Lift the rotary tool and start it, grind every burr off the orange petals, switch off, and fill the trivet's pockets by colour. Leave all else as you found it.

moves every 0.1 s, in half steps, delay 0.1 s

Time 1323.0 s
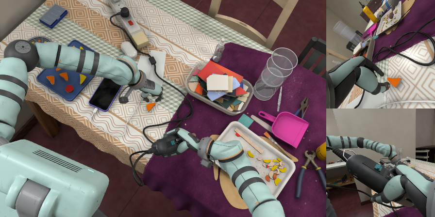C564 R522753337418553478464482592013t508514606i516545602m504534592e578703262 L515781390500600500400500501013t513479604i513443605m505463562e422713385

L488498489500550500500t500501500
L492498491500538500500
L494498492500524500500
L496496495500512500500
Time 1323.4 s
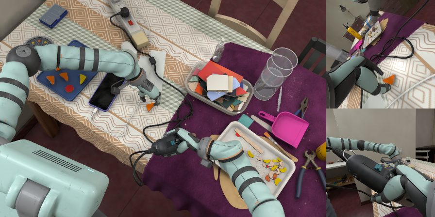C564 R522753337418553478464482592013t508514606i516545602m504534592e578703262 L513781388500600500408500538016t512481604i513441606m505463563e423719385

L497496497
hold
hold
L499506498
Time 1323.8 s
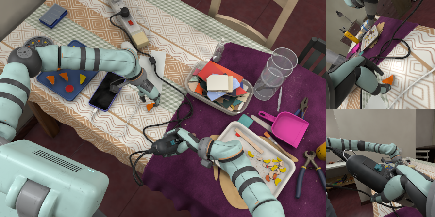C564 R522752337418553478464482591013t508514606i516545602m504534592e578703262 L513781388500600500409500541016t512481604i513441606m505463563e423719385

L500516497
L500520497
L499518498
L497512497
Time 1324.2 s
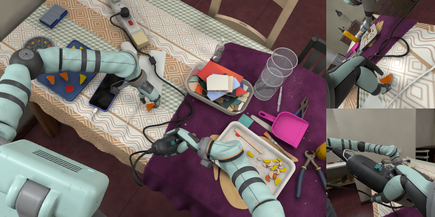C564 R522753337418553478464482592013t508514606i516545602m504534592e578703262 L513785388500600500409500541016t512481604i513441606m505463563e424722384

L497508497
hold
hold
hold
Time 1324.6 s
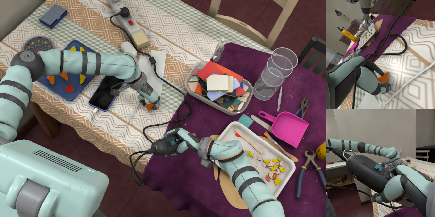C564 R522752337418553478464482591013t508514606i516545602m504534592e578703262 L513787388500600500409500541016t512481604i513441606m505463563e424723384

Lt500496501i500506500
hold
Lt500495500i500507499
Lt500494500i501508500
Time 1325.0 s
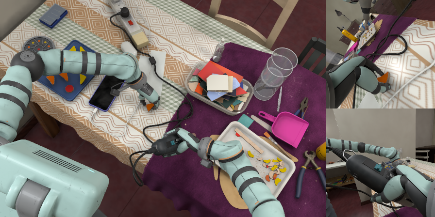C564 R522752337418553478464482592013t508514606i516545602m504534592e578703262 L513787388500600500409500541012t512479605i513444606m505464563e424723384

Lt501496499i501505499
Lt501494498i501506498m500500498
Lm500500497
hold
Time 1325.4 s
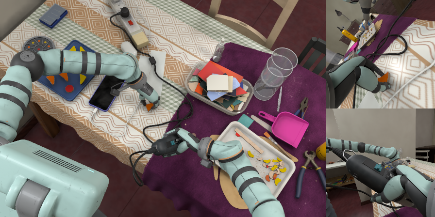C564 R522752337418553478464482591013t508514606i516545602m504534592e578703262 L513787388500600500409500541010t513478605i513446606m505464562e424723384

Lm500500497
hold
hold
Lt500495499m500500498
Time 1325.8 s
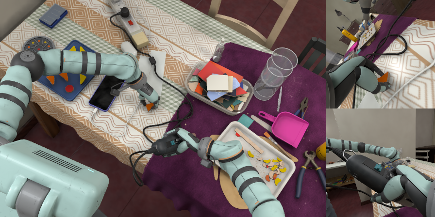C564 R522752337418553478464482591013t508514606i516545602m504534592e578703262 L513787388500600500409500541010t513478604i513446605m505463558e424723384

hold
hold
L500494497500504500500
L499494496500514500500
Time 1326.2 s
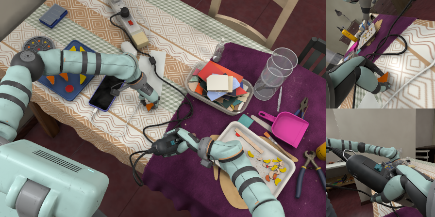C564 R522752337418553478464482591013t508514606i516545602m504534592e578703262 L513787388500600500409500541010t513478604i513446605m505463557e424723384

L498494494500530500500
L499494496500544500500
L500496494500554500500
L501496492500558500500
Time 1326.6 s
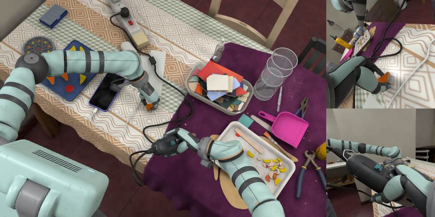C564 R522752337418553478464482592013t508514606i516545602m504534592e578703262 L513787387500600500423500563010t513478604i513446605m505463557e430726382

L501496492500556500500
L499498493501550502500
L498498494501534502500
L499498496500518500500
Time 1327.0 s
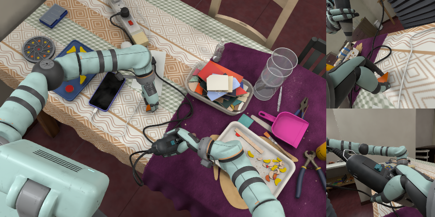C564 R522753337418553478464482591013t508514606i516545602m504534592e578703262 L513787386500600500450500587010t513478604i513446605m505463557e438728380

L497498497500508500500
hold
hold
Lt500496499i501504499
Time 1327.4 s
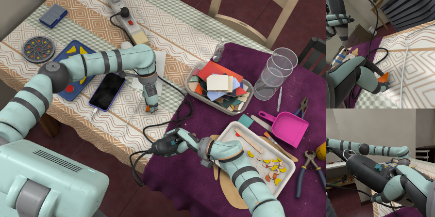C564 R522752337418553478464482591013t508514606i516545602m504534592e578703262 L513787386500600499458500591010t513478604i513446605m505463557e441728379

L499496498t500499500i500501500
Lt500501500i500499500
Lt500501500i500499500
Lt500502500i500498500
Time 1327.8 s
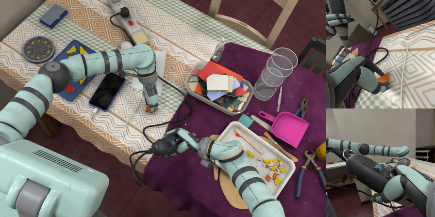C564 R522753337418553478464482592013t508514606i516545602m504534592e578703262 L513787386500600500458500591012t513479605i513445606m505463557e442728379

Lt500502500i500497500
Lt500504500i500493500m500500501
Lt500503500i500494500m500501503
Li500497500
